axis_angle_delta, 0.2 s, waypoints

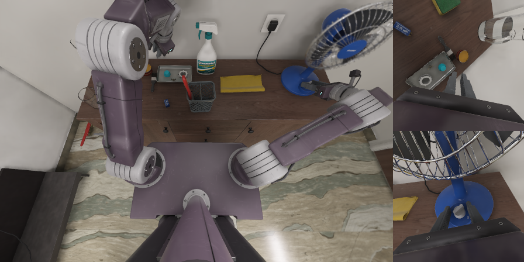R 502 -590 54, 79 18 -59, 21 -98 -1, 46. L 568 183 186, 40 37 -84, 62 57 54, 14. Camera -2 -3 656, 36 0 -93, 1 -100 0

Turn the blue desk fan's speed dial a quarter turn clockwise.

right position: 0.0 0.0 0.1; rotation: -0.70 -0.58 0.41 0.7
left position: 0.0 0.1 0.0
